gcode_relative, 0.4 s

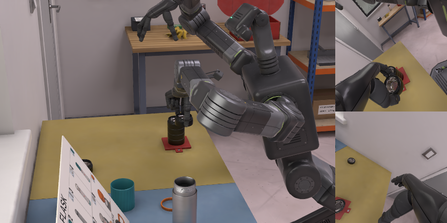R 447 -140 346, 0 0 -100, 100 0 0, 96, tips 15 -12 123, 21 106 124, 4 106 125, -13 107 122, -28 104 102. L 366 48 124, -1 1 -100, -22 98 1, 52, tips 15 -13 124, 24 -80 125, 6 -80 125, -10 -43 56, -22 -42 51. Base. Camera 425 1617 794, 0 -93 -38, -100 1 0

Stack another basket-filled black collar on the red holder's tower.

T1 G91 G1 X0.1 Y-0.8 Z-0.1
T2 G91 G1 X18.3 Y-52.8 Z-0.7 A0.0 B0.0 C4.8 S37.1
